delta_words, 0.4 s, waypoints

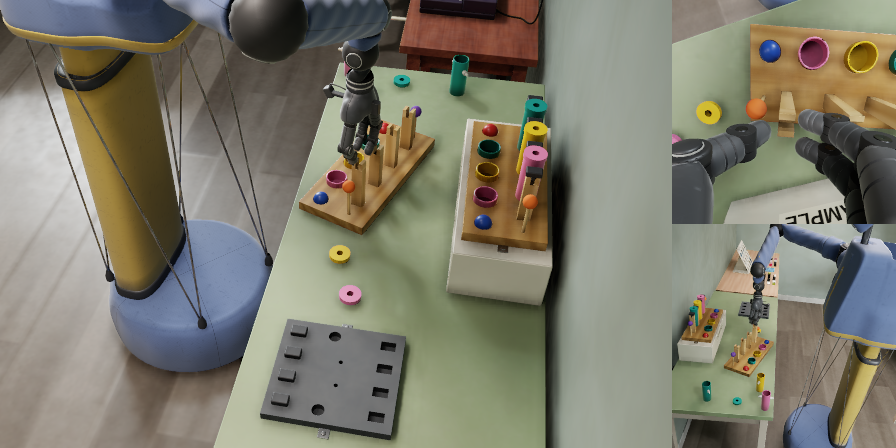R 57 1160 1412, 1 100 0, 51 -1 86, 25, tips 0 -24 177, 15 23 178, -15 23 178. Base. Camera 1353, 0 70 71, 100 -1 0

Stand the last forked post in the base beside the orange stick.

R up 1 away 2 close 1t500503500i500498500m500497500
